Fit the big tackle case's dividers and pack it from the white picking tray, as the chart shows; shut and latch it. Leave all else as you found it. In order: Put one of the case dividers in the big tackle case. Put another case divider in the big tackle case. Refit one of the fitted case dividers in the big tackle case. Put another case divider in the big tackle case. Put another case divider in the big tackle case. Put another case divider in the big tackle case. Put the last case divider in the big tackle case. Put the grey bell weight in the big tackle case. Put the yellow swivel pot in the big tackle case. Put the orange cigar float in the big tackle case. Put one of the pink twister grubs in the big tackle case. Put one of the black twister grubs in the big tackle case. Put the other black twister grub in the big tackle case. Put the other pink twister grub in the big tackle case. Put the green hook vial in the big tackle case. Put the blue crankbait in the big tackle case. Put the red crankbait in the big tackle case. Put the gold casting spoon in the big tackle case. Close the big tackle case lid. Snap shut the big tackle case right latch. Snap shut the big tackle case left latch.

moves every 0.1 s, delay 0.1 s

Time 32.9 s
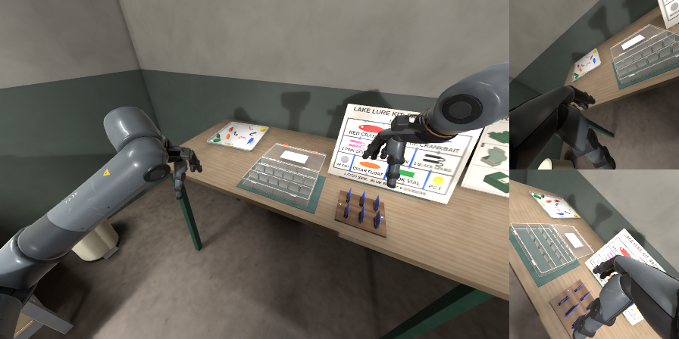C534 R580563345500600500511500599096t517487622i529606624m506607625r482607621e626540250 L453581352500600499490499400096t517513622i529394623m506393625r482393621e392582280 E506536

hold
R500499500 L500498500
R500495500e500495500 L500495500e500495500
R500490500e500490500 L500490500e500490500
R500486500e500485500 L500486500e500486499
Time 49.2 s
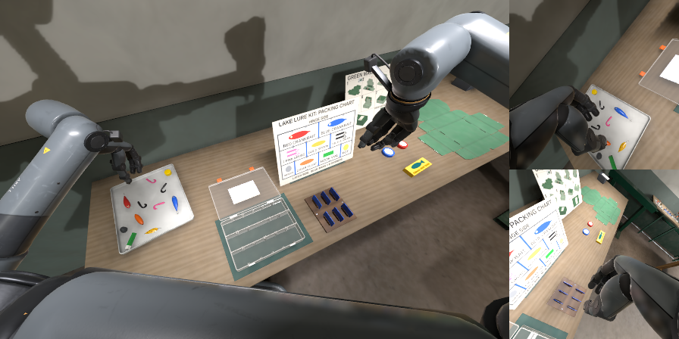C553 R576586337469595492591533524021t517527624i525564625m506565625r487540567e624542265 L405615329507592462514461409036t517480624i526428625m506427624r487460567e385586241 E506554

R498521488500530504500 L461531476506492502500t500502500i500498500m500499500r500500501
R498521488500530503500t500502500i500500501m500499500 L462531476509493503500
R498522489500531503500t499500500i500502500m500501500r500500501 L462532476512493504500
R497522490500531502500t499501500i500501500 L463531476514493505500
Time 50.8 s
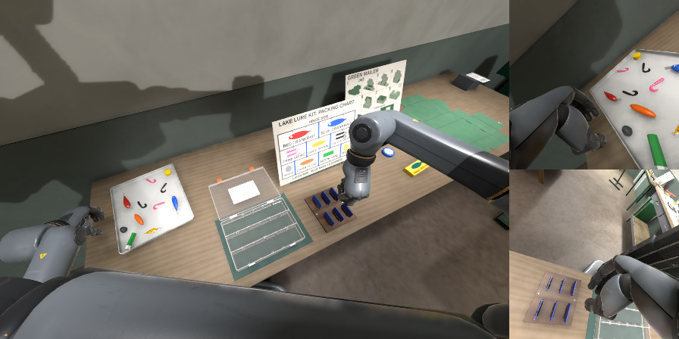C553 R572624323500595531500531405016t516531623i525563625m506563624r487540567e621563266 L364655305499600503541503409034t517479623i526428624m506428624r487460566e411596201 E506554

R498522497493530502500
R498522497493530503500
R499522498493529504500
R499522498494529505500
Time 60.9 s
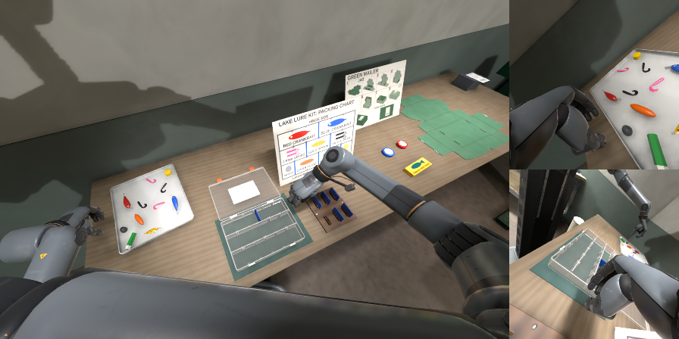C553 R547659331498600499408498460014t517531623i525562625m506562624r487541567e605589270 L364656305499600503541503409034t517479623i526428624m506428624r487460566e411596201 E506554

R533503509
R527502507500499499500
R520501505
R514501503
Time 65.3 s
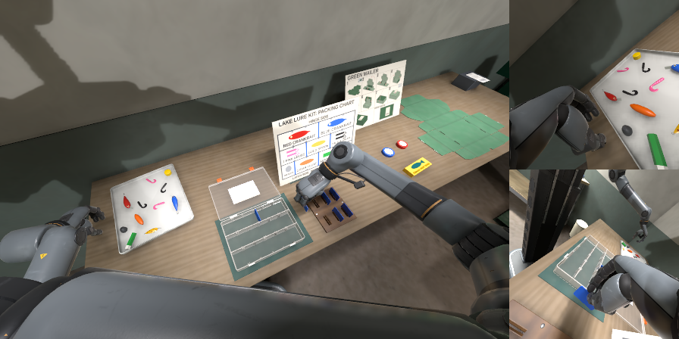C553 R546651326499600499409498458000t517544621i524555623m506552623r486542557e609586268 L364656305499600503541503409034t517479623i526428624m506428624r487460566e411596201 E506554

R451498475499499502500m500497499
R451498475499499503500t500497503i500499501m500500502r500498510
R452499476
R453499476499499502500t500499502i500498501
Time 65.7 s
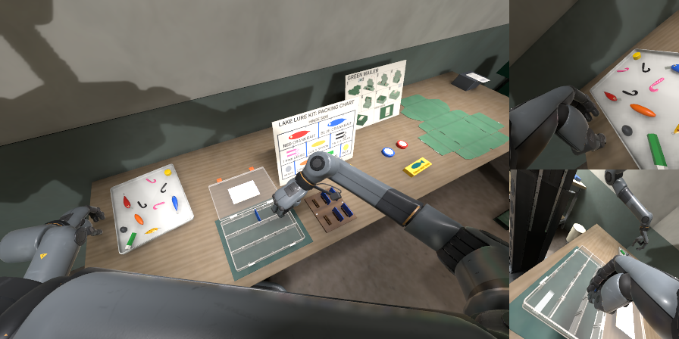C553 R524650315496600498410496457000t517544622i524555624m506552623r487542559e604591268 L364655305498600503541503409034t517479623i526428624m506428624r487460566e411596201 E506554

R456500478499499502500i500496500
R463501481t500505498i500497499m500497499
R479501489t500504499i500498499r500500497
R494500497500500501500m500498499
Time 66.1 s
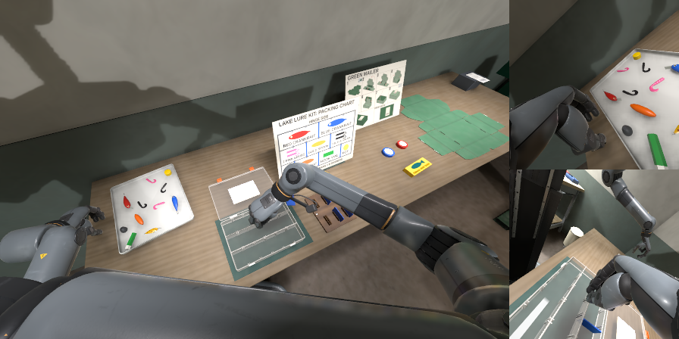C553 R506650306495600496410494456000t517542624i524554625m506551624r487541566e598595271 L364656305499600503541503409034t517479623i526428624m506428624r487460566e411596201 E506554

Rr500500497
R501500500500500500500r500500498
R508500505t500502499m500499499
R518499512t500498500i500500499m500502500r500500501
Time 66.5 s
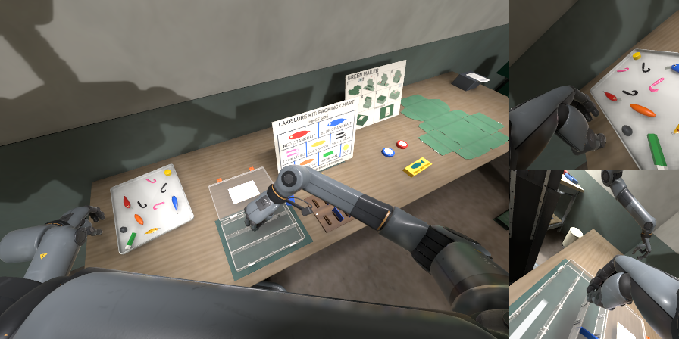C553 R504650305494600496410493456000t517543624i524554625m506551624r487541563e597596271 L364655305498600503541503409034t517479623i526428624m506428624r487460566e411596201 E506554

R529499519501501499500t500495500i500502500m500505500r500500504
R536499524501502498500t500495500m500505500
R540499526
R540499527501501498500
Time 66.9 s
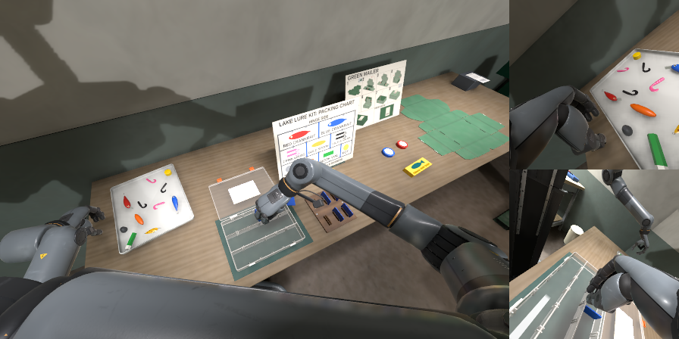C553 R515650312496600497410495457000t517539623i524556624m506555624r487540566e601593270 L364656305499600503541503409034t517479623i526428624m506428624r487460566e411596201 E506554

R540499527501501498500
R539499526501501498500
R537500524501501498500
R532501522501502498500
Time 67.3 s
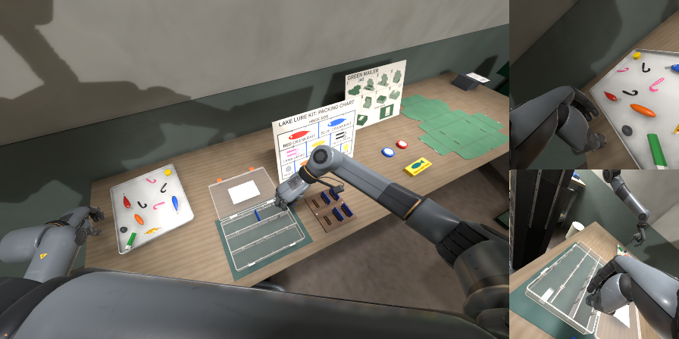C553 R532649324498600499409497458002t517537623i524556625m506556624r487541566e605588270 L364656305499600503541503409034t517479623i526428624m506428624r487460566e411596201 E506554

R525504517
R520508512501501499500
R511511507501500499500
R504512503
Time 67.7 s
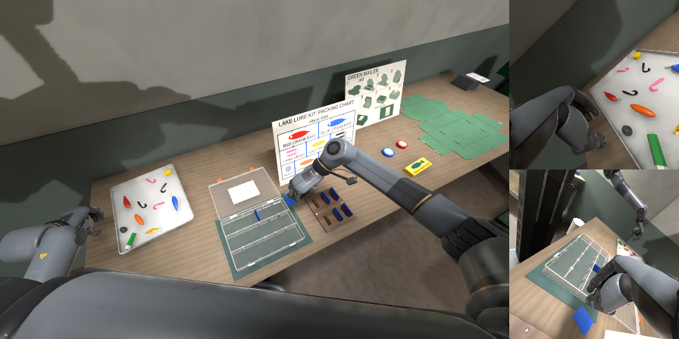C553 R544651331499600500408499460003t517537623i524556625m506556624r487541566e606586271 L364655305498600503541503409034t517479623i526428624m506428624r487460566e411596201 E506554

R500511500
R500509499
R500505500
R500502500
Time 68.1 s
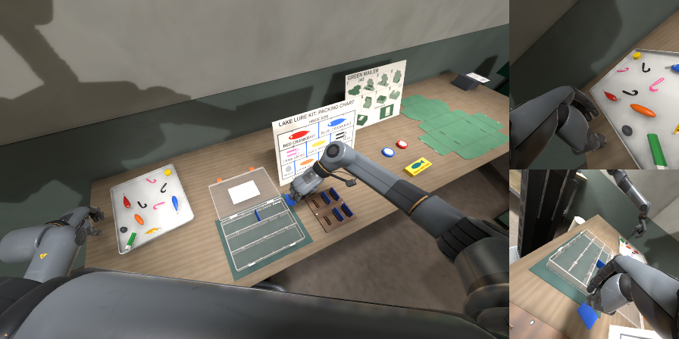C553 R545656332500600500408500460003t517537623i524556625m506556624r487541566e605587272 L364656305499600503541503409034t517479623i526428624m506428624r487460566e411596201 E506554

hold
hold
R497509507
R494518514
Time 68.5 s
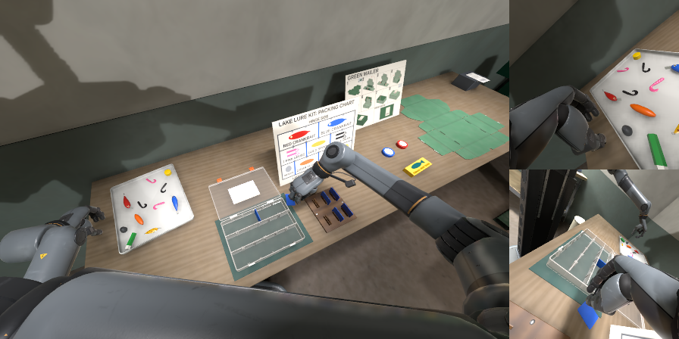C553 R545656332500600500408500460003t517537623i524556625m506556624r487541566e605588272 L364656305499600503541503409034t517479623i526428624m506428624r487460566e411596201 E506554

R492524518
R492525520
R493525516
R495522511
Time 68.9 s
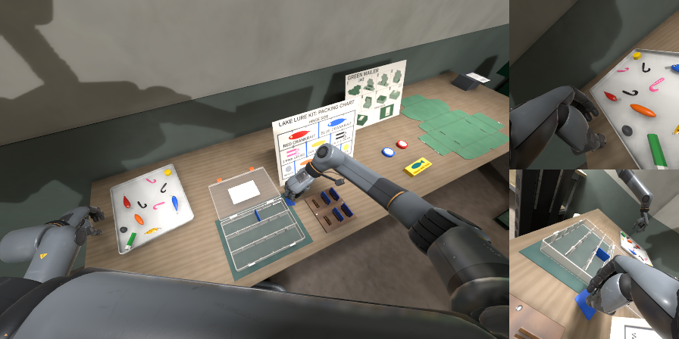C553 R542667340500600500408499460003t517537623i524556625m506556624r487541566e596591278 L364656305498600503541503409034t517479623i526428624m506428624r487460566e411596201 E506554

R498517505
R499512502
R500507501
hold
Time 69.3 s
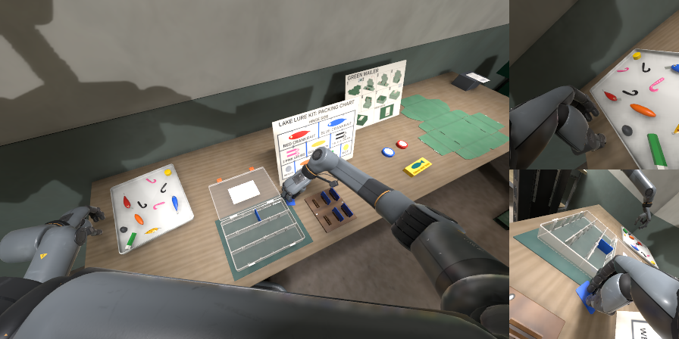C553 R541674342500600500408500460002t517537623i524556625m506556624r487541566e589593281 L364656305498600503541503409034t517479623i526428624m506428624r487460566e411596201 E506554

Rm500501501
hold
hold
Rm500501500
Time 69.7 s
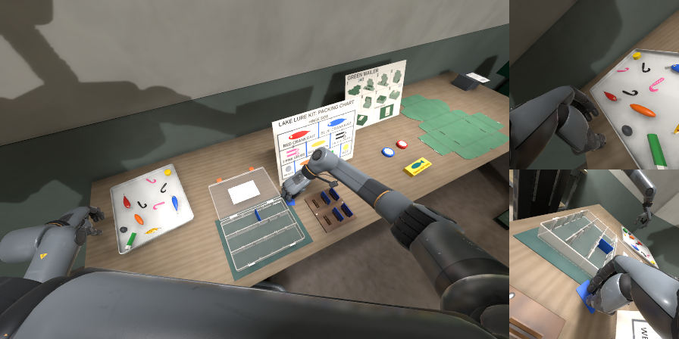C553 R541674342500600500408500460002t517537623i524556625m506556625r487541566e589593281 L364656305499600503541503409034t517479623i526428624m506428624r487460566e411596201 E506554

hold
hold
hold
Rm500502501
